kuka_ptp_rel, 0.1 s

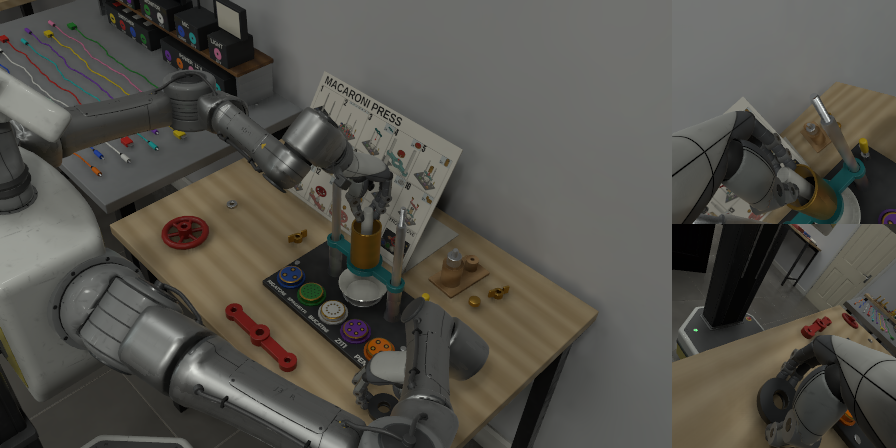R joints 33 84 -51 113 118 -67 -87, 434 -391 777, 0 0 -100, -36 93 0, 51, tips 13 15 134, 26 82 135, 7 82 135, -11 47 60. L joints 83 16 -67 102 46 -94 85, 606 -169 996, 1 -1 -100, -98 20 -1, 13, tips 15 -32 134, 25 -61 135, 6 -60 135, -11 -47 60. Torso joints 660. Base. Camera -134 -847 1869, 52 53 -67, 73 -68 2

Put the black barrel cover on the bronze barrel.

R: GRIP(36.4)
L: PTP_REL {A1 0.17, A2 0.22, A3 -0.71, A4 0.10, A5 0.12, A6 0.56, A7 0.50}
L: GRIP(0.0)
